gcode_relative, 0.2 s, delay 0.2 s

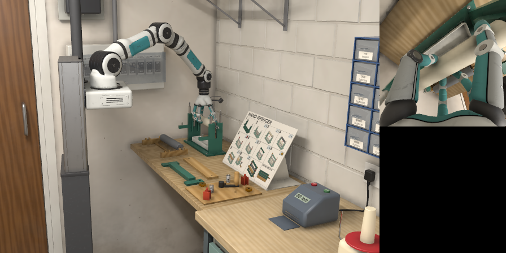R 625 334 1006, 0 -1 -100, -98 -17 0, 42, tips 0 -30 146, 92 -31 144, 17 23 146, -17 23 146, -100 -33 140. Base. Camera -76 -2045 1598, 24 94 -25, 97 -25 1

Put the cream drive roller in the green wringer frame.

G91 G1 X-0.3 Y-0.3 Z-14.9 A0.0 B0.0 C0.0 S27.2
